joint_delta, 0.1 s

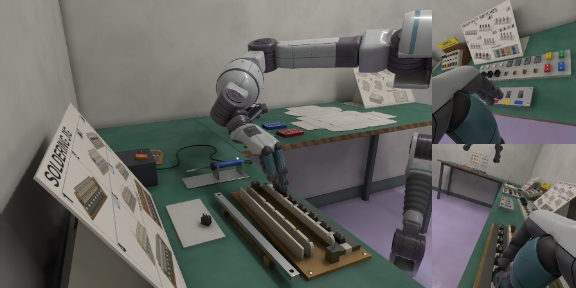R joints 84 90 -67 104 144 -44 -59, 609 -439 848, 2 40 -92, 69 66 30, 1, tips 23 43 153, 25 73 155, 9 56 79. L joints 122 30 -75 113 58 -97 77, 718 -23 1033, 0 0 -100, -100 0 0, 119, tips 22 14 152, 30 -130 154, 6 -130 154. Torso joints 340. Camera 1232 -228 1174, -80 -50 -32, -52 85 -3

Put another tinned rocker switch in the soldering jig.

R495521503545439558514499t502517495i502483494m500499501 L500500500499500500500500
